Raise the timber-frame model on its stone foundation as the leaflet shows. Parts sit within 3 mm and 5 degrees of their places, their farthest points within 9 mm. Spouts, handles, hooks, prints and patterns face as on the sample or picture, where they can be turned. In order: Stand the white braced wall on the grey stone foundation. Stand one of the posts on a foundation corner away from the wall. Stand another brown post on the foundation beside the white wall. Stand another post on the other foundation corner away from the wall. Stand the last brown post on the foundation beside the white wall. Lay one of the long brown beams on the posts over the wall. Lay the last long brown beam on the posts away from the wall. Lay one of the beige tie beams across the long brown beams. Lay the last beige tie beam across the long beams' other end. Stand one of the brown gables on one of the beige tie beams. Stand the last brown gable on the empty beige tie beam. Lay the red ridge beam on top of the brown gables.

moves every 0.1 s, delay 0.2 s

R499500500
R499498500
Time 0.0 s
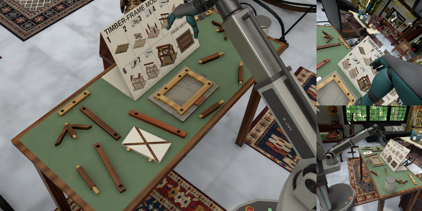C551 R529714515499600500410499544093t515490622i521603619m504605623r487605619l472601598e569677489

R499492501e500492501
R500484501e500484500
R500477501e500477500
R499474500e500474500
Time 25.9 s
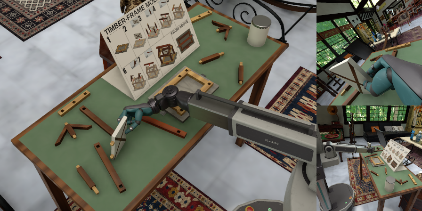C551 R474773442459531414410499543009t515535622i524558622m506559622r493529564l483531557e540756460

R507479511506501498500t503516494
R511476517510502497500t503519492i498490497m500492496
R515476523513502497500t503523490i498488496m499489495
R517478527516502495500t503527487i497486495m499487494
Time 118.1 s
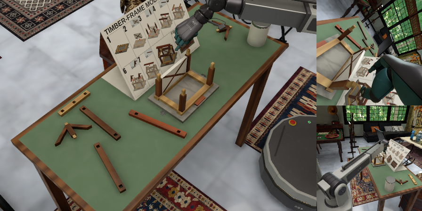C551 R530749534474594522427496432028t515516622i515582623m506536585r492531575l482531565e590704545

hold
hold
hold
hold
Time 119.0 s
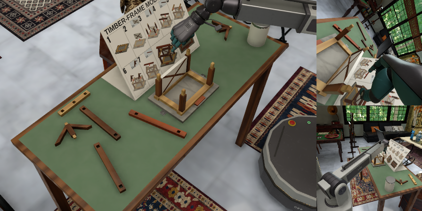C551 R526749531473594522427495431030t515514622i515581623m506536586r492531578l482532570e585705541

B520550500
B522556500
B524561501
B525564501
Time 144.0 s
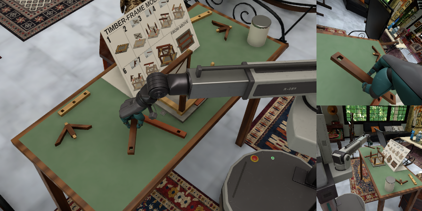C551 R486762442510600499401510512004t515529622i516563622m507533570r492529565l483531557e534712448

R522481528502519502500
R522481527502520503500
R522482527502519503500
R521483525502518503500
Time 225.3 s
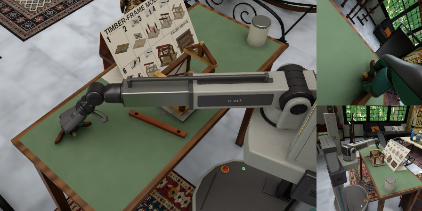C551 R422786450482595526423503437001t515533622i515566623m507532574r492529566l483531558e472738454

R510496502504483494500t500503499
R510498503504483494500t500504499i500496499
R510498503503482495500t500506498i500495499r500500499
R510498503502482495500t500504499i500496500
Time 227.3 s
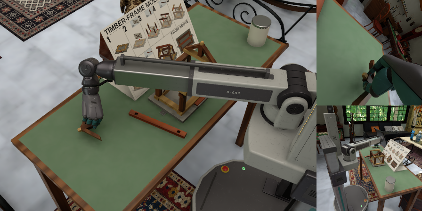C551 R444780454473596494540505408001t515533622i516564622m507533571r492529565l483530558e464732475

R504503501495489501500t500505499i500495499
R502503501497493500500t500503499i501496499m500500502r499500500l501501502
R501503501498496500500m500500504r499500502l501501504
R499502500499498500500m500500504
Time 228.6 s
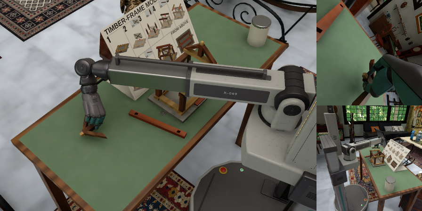C551 R439781449473595481555499417002t514532622i516564622m507533575r492529568l483531561e455734473

hold
hold
hold
hold
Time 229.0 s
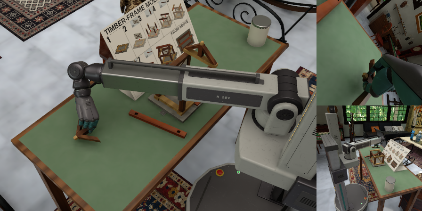C551 R439780449473594481555499417002t514532622i516564622m507533575r492529568l483531561e454734472

hold
hold
R502512500501500500500
R505522500
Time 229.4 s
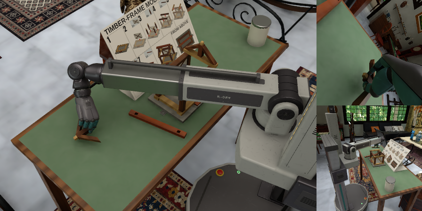C551 R438781449473594481555499417002t514532622i516564622m507533575r492529568l483531561e454734472

R504522500
R501514500
R499508500501500500500
R499506500
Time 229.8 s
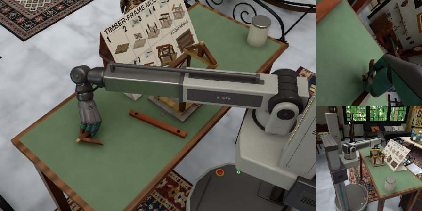C551 R440787449473595482555500417002t514532622i516564622m507533575r492529568l483531561e456740472

hold
hold
hold
hold
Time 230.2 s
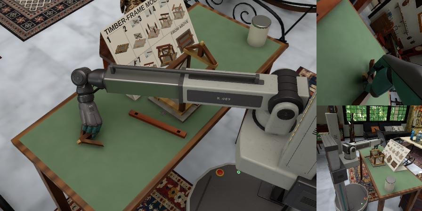C551 R440789449473595483555501417002t514532622i516564622m507533575r492529568l483531561e456740472

hold
R499503500498500501500
R499504500497500504500
R500505500495500506500
R500506500494500507500
R500506501494500508500
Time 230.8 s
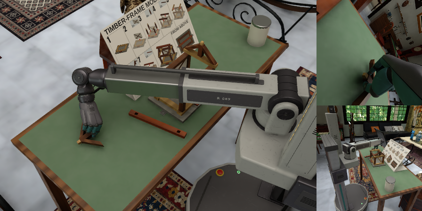C551 R440789449468593479555500417002t514532622i516564622m507533575r492529568l483531561e458742473

R500506501495500508500
R500506501495500507500
R500507500496500505500t502505499i500496500m500500501
R500507500498500503500
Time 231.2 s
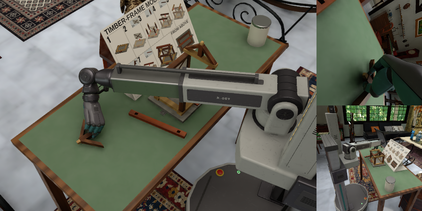C551 R440791449460587473556500417002t514532622i516564622m507533575r492529568l483531561e463745477

R499506500499500501500
hold
Rt500505499i501494499
hold
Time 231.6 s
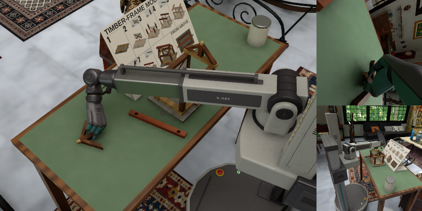C551 R440792449456585470555499417001t515533622i516565623m507533576r492529568l483531561e465747478

Rt500506499
Rt500505499i500495499
R499503499t500502500i500498500r500500499l500500501
R499504499t501500500i500501500r500499500l499500500
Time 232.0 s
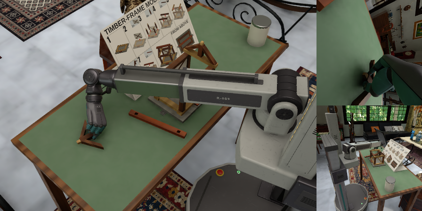C551 R440792449456585470555499417001t515533622i516565623m507533576r492529568l483531561e465747478

R498503499t501499500r499500500l501500500
Rt501499500i500501500r500501500l501500500
R498502499t501498500i500501500r500501500l501500500
R499501500t501496500i500503500
R499497500t501490500i500507500m500501503r500500502l500500502
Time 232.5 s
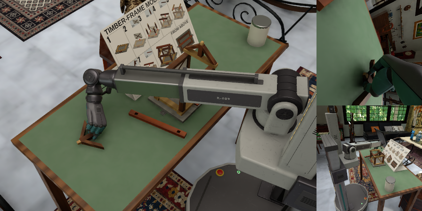C551 R440792449456585470555499417003t514532622i516567623m507533576r492530569l483530561e465747477

R498492499500501499500t501487499i500509500m500502507r500501503l500500504
R498487498502503497500t500491500m500502507r499502505l500500505
R497486498504505495500i499503500m499502506r499502504l500500505
R496488497506508492500t500499500m499501504r499501503
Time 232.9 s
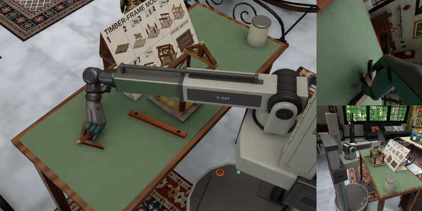C551 R440789449457586472554499416019t515521622i516575623m507535582r492530572l482530564e465744477

R495490497507511489500m500501503r500500502l500501502
R495493496508514488500m500501502r500500502l501501502
R495495496509515488500
R495497495510516488500r500500502l500501502
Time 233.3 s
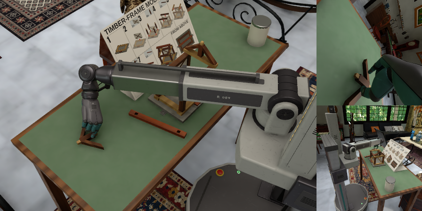C551 R439784448468594489538502408021t515520622i515576623m506536586r491531576l482531568e462737472

R494498496509516489500l500501502
R494497496509517490500
R495497496509518492500l500501502
R495498496508519494500
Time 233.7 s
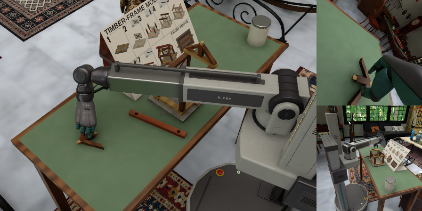C551 R438782448481598505519508402021t515520622i515576623m506536587r491531578l482532569e459732465

R495499496508519495500
R495499497507520496500
R495499497507520497500
R495499497507520496500
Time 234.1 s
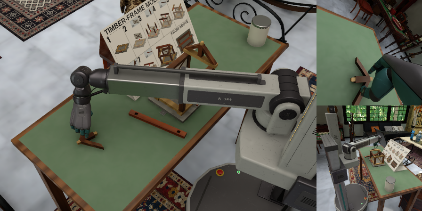C551 R437781447494598521489520403021t515520622i515576623m506536587r491532578l482532570e460729459

R495500496506520495500
R495500497506520494500
R495500497506519493500
R494500497506519493500
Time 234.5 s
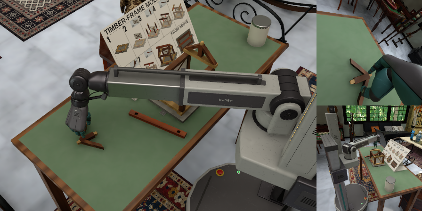C551 R436779446509595529464530412021t515520622i515576623m506536587r491532578l482532570e459727454

R494500498506519493500
R494500498506520493500
R494501498506520495500
R495501497506520497500
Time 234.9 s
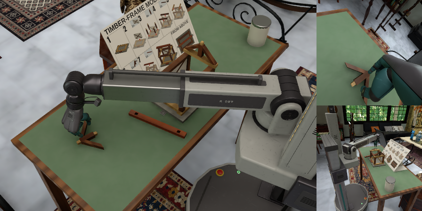C551 R435779445525592531447540425021t515520622i515576623m506536587r491532578l482532570e455725449

R495501498506521498500
R495500498506521499500
R495501498506521501500
R495501498506521502500
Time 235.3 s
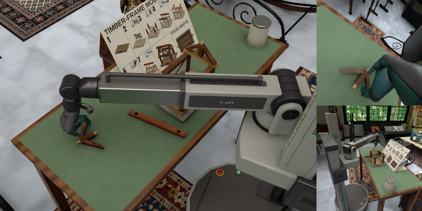C551 R433778444537588529429547448021t515520622i515576623m506536587r491532578l482532570e453724445

R496501498506521502500
R496501499505521503500
R496502499505521504500
R496502499505520504500
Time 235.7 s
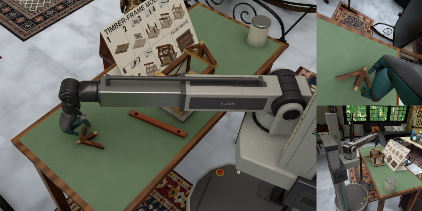C551 R432778444543587522414547479021t515520622i515576623m506536587r491532578l482532570e454724440

R496502498505520504500
R496501498504520505500
R496502498504520506500
R497502499504520507500
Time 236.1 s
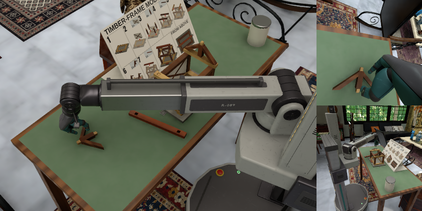C551 R431778443543589516410543504021t515520622i515576623m506536587r491532578l482532570e456724436

R497502499504520508500
R497502498504520508500
R497503498503520509500
R497503498503520509500
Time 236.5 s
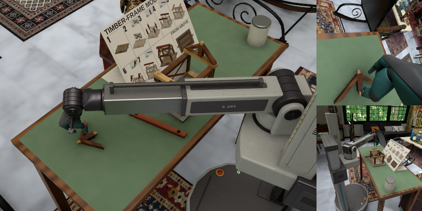C551 R430778442537592509411532533021t515520622i515576623m506536587r491532578l482532570e459725432

R498503498503519510500
R497503498503518511500
R498504499502518511500
R498504498502518511500
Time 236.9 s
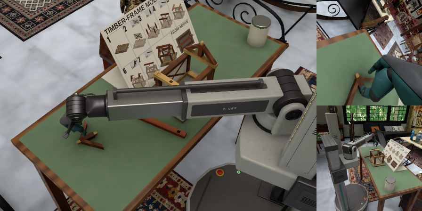C551 R429778441525597504420518557021t515520622i515576623m506536587r491532578l482532570e462727427

R498505497502517512500
R498505498501515511500
R498505499501512510500
R498504499501508507500
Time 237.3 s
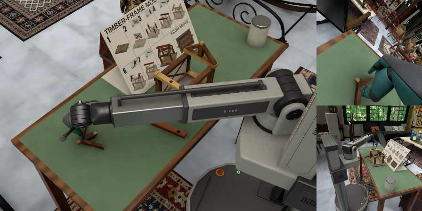C551 R428780441508600501436504577021t515520622i515576623m506536587r491532578l482532570e466730423

R498504498500505504500
R498503499500503502500
hold
R499502499500500500500
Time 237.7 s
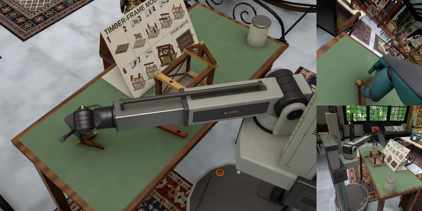C551 R428780440502600501442500581021t515520622i515576623m506536587r491532578l482532570e467732421

hold
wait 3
R499508500t500502500i501490499
R499514499500500501500t500505500i501488499
R499520499499501501500
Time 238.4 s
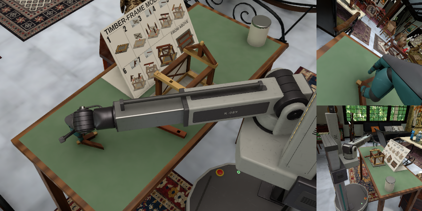C551 R428781440502600501442500581020t515520622i515574623m506536587r491532578l482532570e467733421

R499523498499501501500t500504500i500497500
R499522499t500504500
R499518499i500499500
R499513500t500504500i500497500
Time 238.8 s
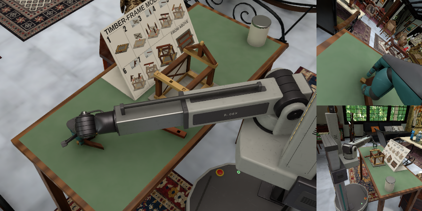C551 R428789440500600500442500582011t515525622i516565623m506536587r491532578l482532570e468740421

R499509500t500505500i501496499
R499505499i501495499
R499503499t500505500
Rt500504500i499503501
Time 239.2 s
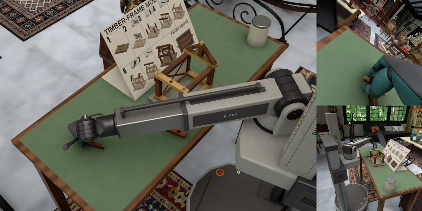C551 R428792440500600500442500582003t515530622i516561622m506536587r491532578l482532570e468743421

Rt500504500
Rt499505500i499503501
Rt499505500i500498500
Rt500505500i501496499
